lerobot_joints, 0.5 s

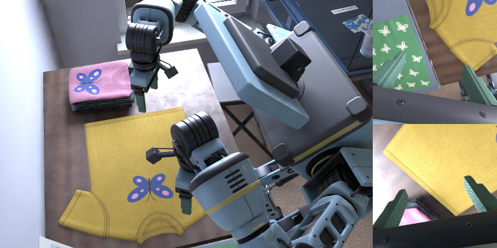R joints 156 35 -90 97 -65 102 -85, 509 -163 166, 0 0 -100, 50 86 0, 89. L joints 152 41 -76 104 116 -113 40, 465 194 200, 0 0 -100, -50 -86 0, 89. Torso joints 209. Base. Camera 591 646 985, -15 -63 -76, -97 23 0
{"right_j1.pos": 156.2, "right_j2.pos": 35.4, "right_j3.pos": -90.4, "right_j4.pos": 97.3, "right_j5.pos": -65.4, "right_j6.pos": 102.2, "right_j7.pos": -85.3, "right_grip.pos": 81, "left_j1.pos": 152.0, "left_j2.pos": 40.8, "left_j3.pos": -76.3, "left_j4.pos": 103.7, "left_j5.pos": 116.1, "left_j6.pos": -112.6, "left_j7.pos": 40.2, "left_grip.pos": 81, "t1.pos": 209.0, "forward.pos": 0.0, "left.pos": 0.0, "turn_left.pos": 0.0}

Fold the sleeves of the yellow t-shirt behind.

{"right_j1.pos": 153.6, "right_j2.pos": 36.0, "right_j3.pos": -94.2, "right_j4.pos": 91.8, "right_j5.pos": -69.1, "right_j6.pos": 99.4, "right_j7.pos": -75.0, "right_grip.pos": 69, "left_j1.pos": 148.9, "left_j2.pos": 37.2, "left_j3.pos": -82.0, "left_j4.pos": 97.1, "left_j5.pos": 108.9, "left_j6.pos": -107.6, "left_j7.pos": 15.8, "left_grip.pos": 69, "t1.pos": 209.2, "forward.pos": -0.2, "left.pos": 0.1, "turn_left.pos": 0.0}
